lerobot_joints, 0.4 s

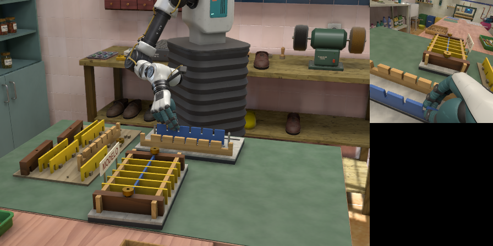R joints -7 32 105 12 -49 63, 472 -392 78, 36 30 -88, 75 -65 9, 0, tips 14 41 124, 23 55 125, 7 56 125, -10 38 59, -21 40 53. Torso joints 441. Base. Camera 1878 -1023 640, -85 40 -34, 43 90 0
{"j1.pos": -7.0, "j2.pos": 31.8, "j3.pos": 104.6, "j4.pos": 12.1, "j5.pos": -49.3, "j6.pos": 63.4, "grip.pos": 0, "thumb_x.pos": 13.6, "thumb_y.pos": 41.4, "thumb_z.pos": 124.2, "index_x.pos": 23.0, "index_y.pos": 55.4, "index_z.pos": 125.4, "middle_x.pos": 7.5, "middle_y.pos": 56.0, "middle_z.pos": 124.8, "ring_x.pos": -9.7, "ring_y.pos": 37.9, "ring_z.pos": 58.8, "little_x.pos": -21.4, "little_y.pos": 39.7, "little_z.pos": 52.7, "t1.pos": 441.5, "forward.pos": 0.0, "left.pos": 0.0, "turn_left.pos": 0.0}

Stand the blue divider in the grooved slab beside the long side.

{"j1.pos": -8.1, "j2.pos": 30.6, "j3.pos": 104.7, "j4.pos": 10.1, "j5.pos": -48.0, "j6.pos": 64.0, "grip.pos": 0, "thumb_x.pos": 19.6, "thumb_y.pos": 74.6, "thumb_z.pos": 106.8, "index_x.pos": 20.5, "index_y.pos": 41.4, "index_z.pos": 119.2, "middle_x.pos": 4.9, "middle_y.pos": 41.0, "middle_z.pos": 115.9, "ring_x.pos": -9.7, "ring_y.pos": 38.2, "ring_z.pos": 58.8, "little_x.pos": -21.2, "little_y.pos": 39.8, "little_z.pos": 52.5, "t1.pos": 441.5, "forward.pos": -0.1, "left.pos": -0.2, "turn_left.pos": 0.0}
